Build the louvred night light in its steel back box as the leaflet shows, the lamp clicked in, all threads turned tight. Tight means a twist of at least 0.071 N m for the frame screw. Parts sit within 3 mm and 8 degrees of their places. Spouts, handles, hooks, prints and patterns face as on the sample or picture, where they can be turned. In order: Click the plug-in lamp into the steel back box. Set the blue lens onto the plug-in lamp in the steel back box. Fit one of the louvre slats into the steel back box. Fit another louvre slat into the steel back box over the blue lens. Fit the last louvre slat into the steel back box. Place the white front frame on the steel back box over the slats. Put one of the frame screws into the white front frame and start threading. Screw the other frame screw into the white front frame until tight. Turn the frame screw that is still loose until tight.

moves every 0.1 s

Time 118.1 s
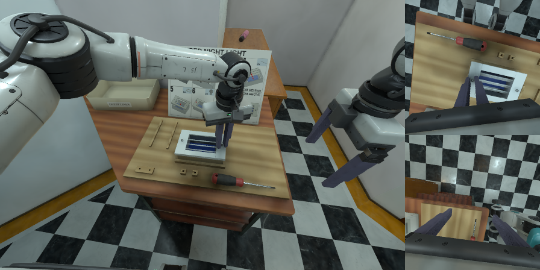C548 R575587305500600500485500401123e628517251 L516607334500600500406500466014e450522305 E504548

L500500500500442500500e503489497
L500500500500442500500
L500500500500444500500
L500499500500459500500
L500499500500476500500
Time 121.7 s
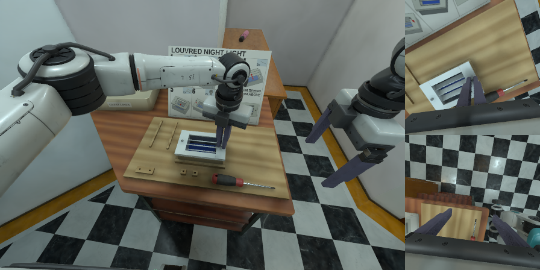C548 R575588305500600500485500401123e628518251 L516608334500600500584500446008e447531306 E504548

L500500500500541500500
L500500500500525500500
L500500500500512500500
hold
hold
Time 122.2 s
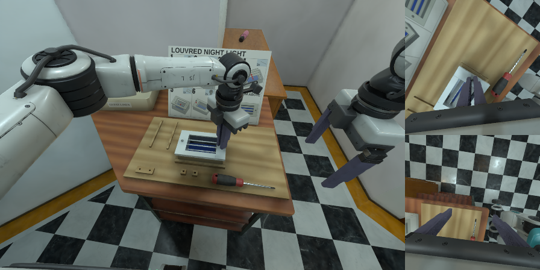C548 R575588305500600500485500401123e628518251 L516608334500600500554500416008e447532306 E504548

hold
hold
hold
hold
hold
L500500500500500500510
L500500500500500500507
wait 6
L500499500500486500500
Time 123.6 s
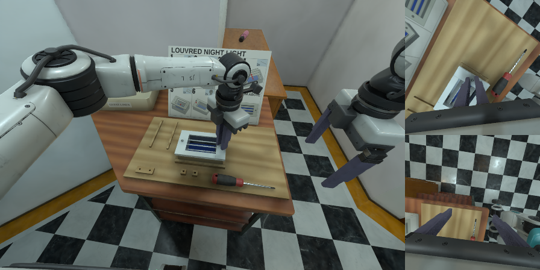C548 R575588305500600500485500401123e628518251 L516608334500600500554500416015e447532306 E504548

L500497500500470500500
L500495500500457500500
L499494500500449500500
L499493500500445500500e498490499
L498493500500444500500
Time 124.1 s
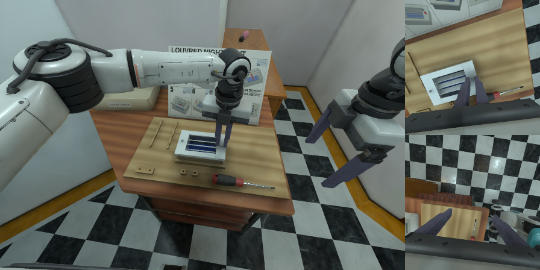C548 R575588305500600500485500401123e628518251 L516605334500600500598500482015e447529306 E504548

L494494501500444500500
L490496501500444500500
L487499502500444500500
L486500503500444500500
L485500502500444500500
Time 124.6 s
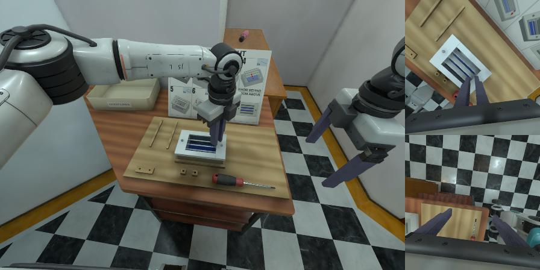C548 R575587305500600500485500401123e628517251 L511603335500600501564500577015e442525306 E504548

L483500502500444500500
L483500502500444500500e485491498
L483500503500444500500e487491498
L483500503500444500500e486493498
L483500502499444500500e487494498
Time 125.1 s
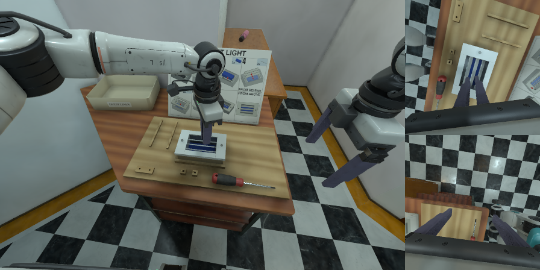C548 R575587305500600500485500401123e628517251 L501603336500600501464499593015e434522306 E504548

L482500503500444500500e486492497
L483500502500444500500e487492497
L483500502500444500500
L483500503500444500500
L484500503500444500500
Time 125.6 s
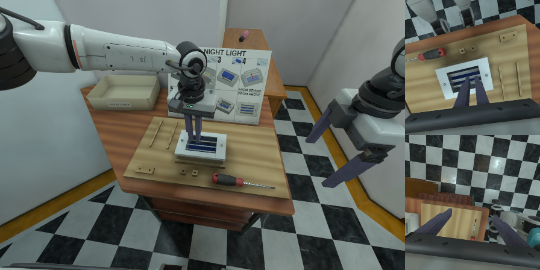C548 R575588305500600500485500401123e628517251 L492603338500600500401500513015e427518304 E504548

L485500502500444500500
L486500501500444500500
L487499502499444500500e495489496
L490500501499444500500
L492500502500444501500
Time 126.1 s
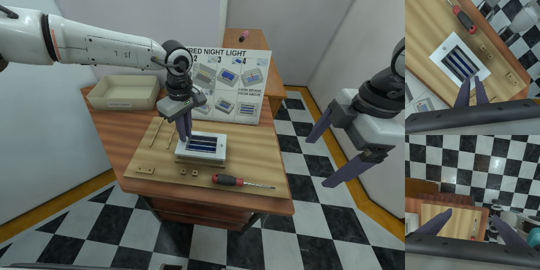C548 R575588305500600500485500401123e628517251 L484603339500600500441500419015e423513302 E504548

L493500501500444501500
L494500501500447500500
L495500501500461500500
L496500501500477500500
L498500500500489500500
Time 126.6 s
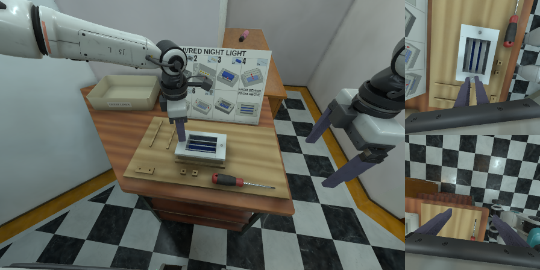C548 R575588305500600500485500401123e628517251 L481603339500600500518500402015e422510301 E504548

hold
hold
L500504500
L500508500
L500509500
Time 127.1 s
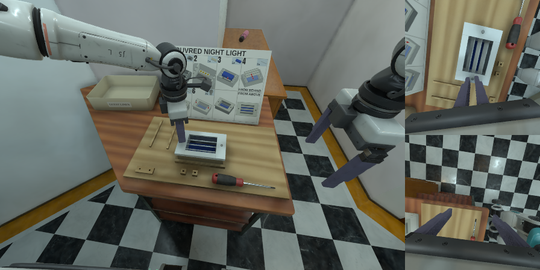C548 R575588305500600500485500401123e628517251 L481605339500600500521500402015e422510301 E504548

L500508500
L500505500
hold
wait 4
L501499500
hold
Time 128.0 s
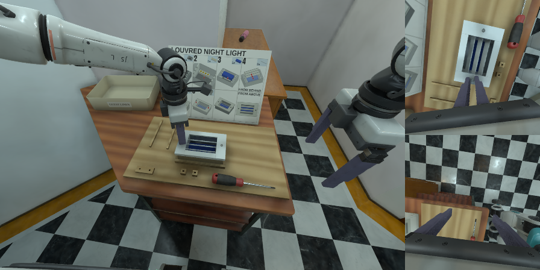C548 R575588305500600500485500401123e628517251 L481607339500600500521500402015e423511301 E504548

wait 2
L500500500500500500486
L500500500500502500500
L500500500500508500500
L500501500500516500500
L500501500500533500500
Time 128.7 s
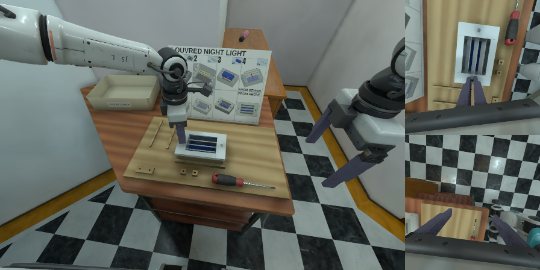C548 R575588305500600500485500401123e628517251 L481607339500600500508500400008e422512302 E504548

L500501500500548500500
L499501500500554500500
L499501501500556500500
L500501501500556500500e498506501
L500501501500556500500
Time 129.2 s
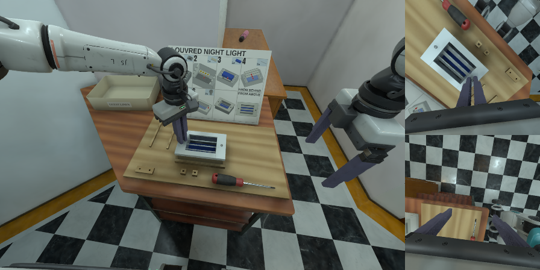C548 R575588305500600500485500401123e628517251 L481607339500600500421500439008e420516302 E504548

L500501501500556500500
L500501501501556500500
L500501501501556500500
L500501501500556499500
L500501501500555499500e499504501
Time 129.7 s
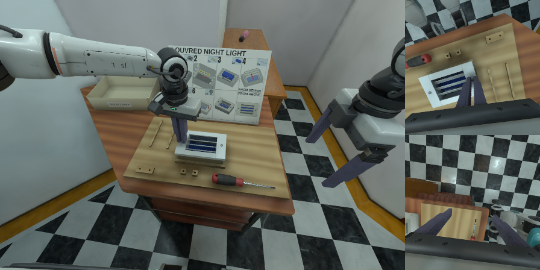C548 R575587305500600500485500401123e628517251 L481607339500600500408500540008e419520303 E504548

L500501501500555500500
L500501501500556500500
L501501501500556499500
L501501501500556499500
L501501501500556500500
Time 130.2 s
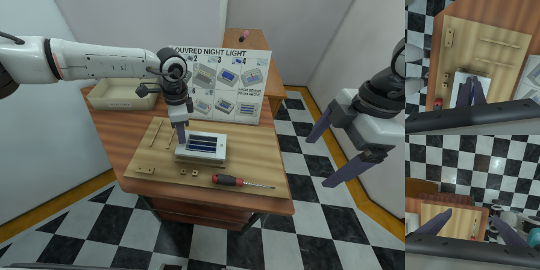C548 R575588305500600500485500401123e628517251 L481607339500600500490500599008e418523303 E504548

L501500501500556500500
L501500500500556499500e499501500
L501500500500556499500
L501501500500556499500
L501500500500556500500
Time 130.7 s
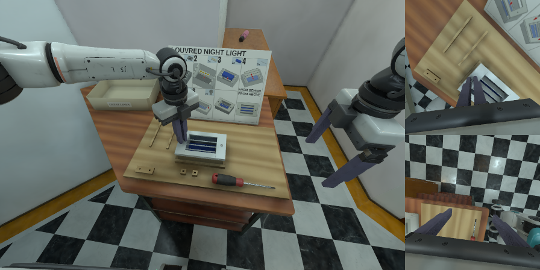C548 R575588305500600500485500401123e628517251 L481607339500600500582500557008e417526303 E504548

L501500500500556500500
L500500500500556499500
L500500500500556499500e499502500
L500500500500556500500
L500500500500553500500
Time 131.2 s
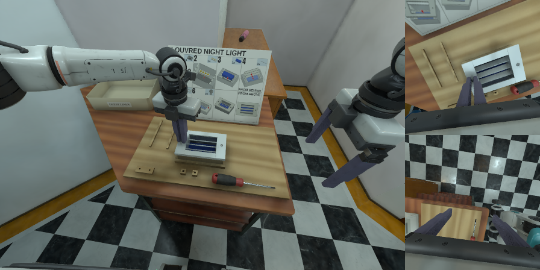C548 R575587305500600500485500401123e628517251 L481607339500600500590500456008e416527303 E504548

L500500500500539500500
L500500500500524500500
L500500500500511500500
hold
hold
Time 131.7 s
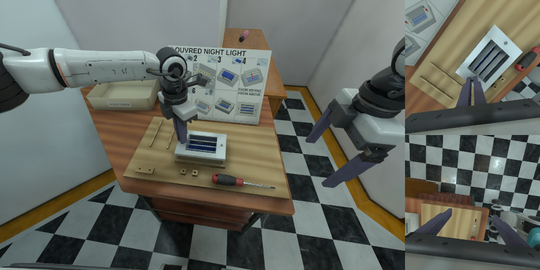C548 R575587305500600500485500401123e628517251 L481607339500600499565499424008e416529303 E504548

L500500500501500500510
L500500500501498500506
L500500500500492500500
L500500500500483500500
L500500500500467500500
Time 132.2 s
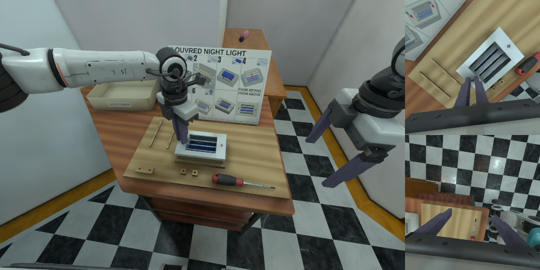C548 R575587305500600500485500401123e628517251 L481607339500600500574500433014e416528303 E504548

L499500500500452500500e501495500
L500500500500445500500
L500500500500444500500
L500501500500444500500
L500500500500444500500e502495500
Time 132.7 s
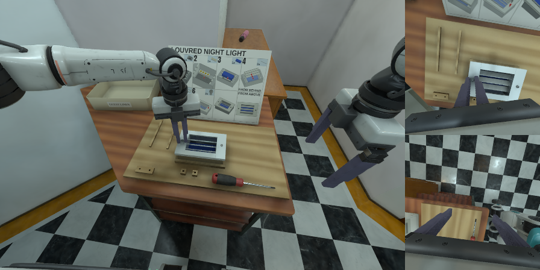C548 R575588305500600500485500401123e628517251 L481607339500600500597500526014e417527303 E504548

L500500500500443499500
L500500500500443499500
L500500500500444500500
L500500500500444500500e503493500
L500500500500444500500
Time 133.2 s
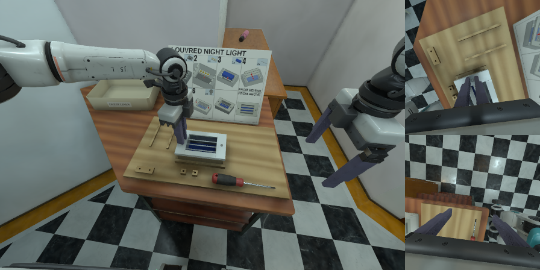C548 R575587305500600500485500401123e628517251 L481607339500600501524499597014e417524303 E504548

L500500500500444500500
L500500500500443500500
L500500500500443500500
L500500500500444500500e502493499
L500500500500444500500
